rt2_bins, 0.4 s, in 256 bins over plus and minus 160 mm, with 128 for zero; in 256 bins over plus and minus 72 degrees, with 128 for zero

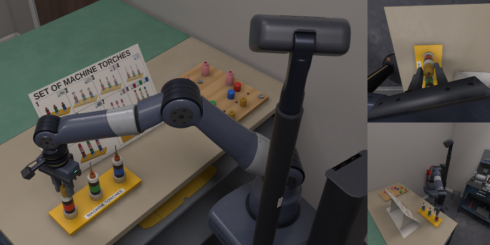R 367 521 129, 0 1 -100, 88 48 1, 30. Base. Camera -514 693 1147, 62 -40 -67, -54 -84 0

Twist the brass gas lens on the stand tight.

0 129 128 129 127 128 219 184 128 128 128
